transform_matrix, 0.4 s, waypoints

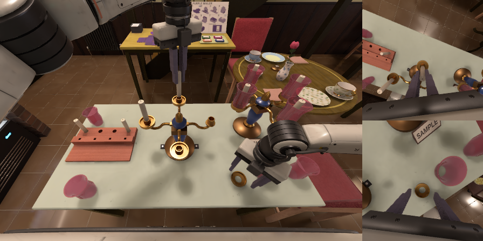R 302 -228 51, 0 0 -100, -70 -71 0, 76. L 563 9 290, 0 0 -100, 50 -86 0, 16. Base. Head 0 50. Camera 147 0 552, 64 0 -77, 0 -100 0
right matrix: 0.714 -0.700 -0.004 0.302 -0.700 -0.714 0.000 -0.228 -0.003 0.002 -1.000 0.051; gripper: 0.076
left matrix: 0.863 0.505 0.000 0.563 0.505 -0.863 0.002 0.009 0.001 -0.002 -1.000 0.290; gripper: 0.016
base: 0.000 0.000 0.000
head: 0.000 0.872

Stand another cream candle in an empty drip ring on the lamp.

left matrix: 0.863 0.505 0.000 0.563 0.505 -0.863 0.002 0.009 0.001 -0.002 -1.000 0.283; gripper: 0.000
